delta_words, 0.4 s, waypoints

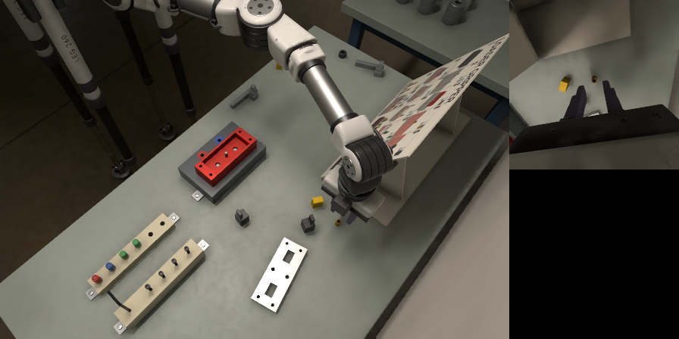R 180 758 329, 1 100 1, 73 0 -68, 32. Base. Camera 823, -1 87 50, 100 2 0

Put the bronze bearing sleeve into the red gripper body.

R left 3 down 47 near 3
